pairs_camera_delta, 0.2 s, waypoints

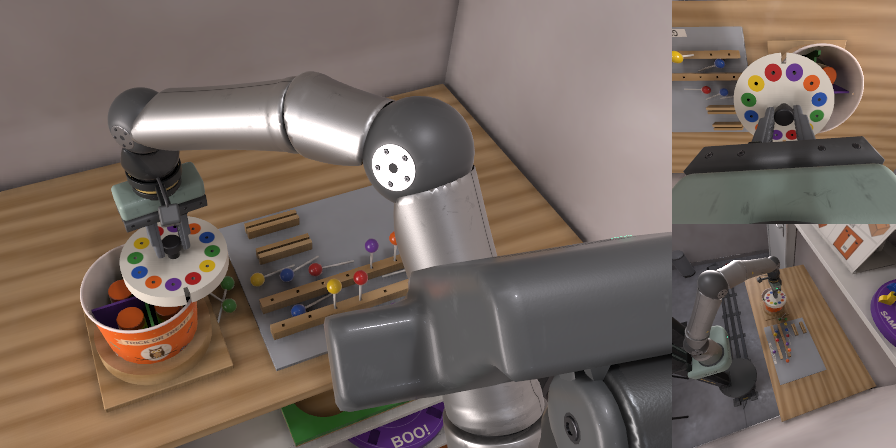R -235 28 958, -3 67 74, -88 33 -33, 27. Camera 944, 3 -67 -74

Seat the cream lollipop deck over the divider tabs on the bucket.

position x=-50 y=+24 z=-11 rotation rx=-0.1 ry=+0.1 rz=+0.3 grip=-10
